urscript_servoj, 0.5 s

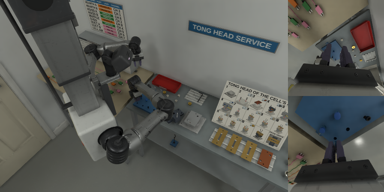R joints 77 -15 -94 85 -102 88 105, 348 221 71, 0 0 -100, -7 -100 0, 9. L joints 84 69 -71 110 -88 103 -68, 463 388 235, 0 0 -100, 94 -33 0, 28. Torso joints 334. Base. Camera -14 -734 1215, 27 61 -74, 87 -49 -8
servoj([1.3482, -0.2695, -1.6492, 1.4882, -1.7795, 1.5327, 1.8383]) # right
rq_move(232) # right
servoj([1.4623, 1.2012, -1.2445, 1.9184, -1.5275, 1.7939, -1.1923]) # left
rq_move(180) # left
set_torso([0.334])
set_base([0.000, 0.000, 0.0000])

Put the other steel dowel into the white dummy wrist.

servoj([1.4034, -0.1235, -1.5995, 1.6393, -1.7339, 1.5719, 1.8337]) # right
rq_move(255) # right
set_base([0.000, 0.000, 0.0001])
